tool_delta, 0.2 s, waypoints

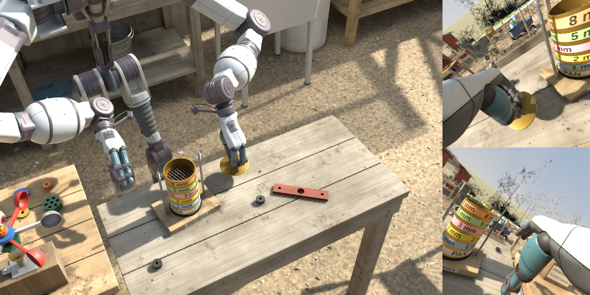R -372 1155 1030, 21 79 -57, 28 -61 -74, 119, tips 21 -14 151, 33 130 154, 9 130 155. L -18 1229 1161, 1 100 0, -50 1 87, 9, tips 22 -44 152, 34 -73 154, 9 -74 154. Base. Camera 2088, -4 71 70, 100 5 0

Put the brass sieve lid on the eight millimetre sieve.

R500501499t500500501i501500500m500500500 L548515360500500500491t503474489i497514494m499514493 B500500500
